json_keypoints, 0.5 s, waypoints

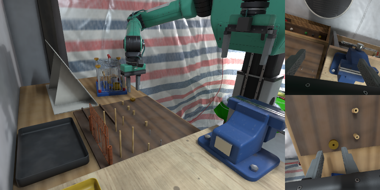R 456 -313 74, 0 0 -100, 100 -8 0, 37. L 323 100 283, 0 0 -100, 0 100 0, 110. Base. Camera 911 373 387, -55 -74 -39, -81 59 2
{"right": {"points": [455.7, -313.0, 193.6, 427.1, -310.5, 73.6, 484.2, -314.8, 73.6]}, "left": {"points": [323.4, 100.0, 402.6, 323.2, 165.2, 282.7, 323.1, 35.2, 282.5]}, "base": [0.0, 0.0, 0.000]}

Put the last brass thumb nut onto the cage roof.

{"right": {"points": [458.5, -314.6, 144.5, 430.3, -311.2, 24.4, 487.4, -316.2, 24.5]}, "left": {"points": [323.5, 100.0, 402.6, 323.2, 165.2, 282.7, 323.2, 35.2, 282.5]}, "base": [-0.1, 0.1, 0.000]}
